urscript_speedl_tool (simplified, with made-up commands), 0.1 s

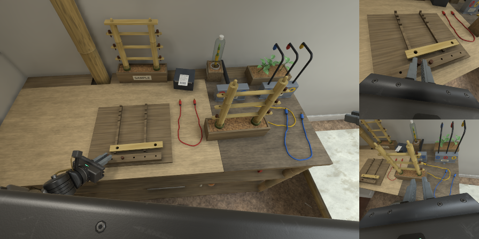R 481 397 264, -32 62 72, 91 0 41, 17. L -312 713 268, 35 59 73, 90 0 -43, 12. Base. Head 5 57. Camera 795, 0 84 54, 100 0 0

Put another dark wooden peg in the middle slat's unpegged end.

right: speedl(in_tool([0.000, 0.000, 0.000, 0.00, 0.00, 0.00]), a=5)
right: rq_move(217)
left: speedl(in_tool([0.034, -0.001, -0.028, 0.00, 0.00, 0.00]), a=5)
left: rq_move(255)
set_base([0.000, 0.000, 0.00])
set_head([0.00, 0.00])
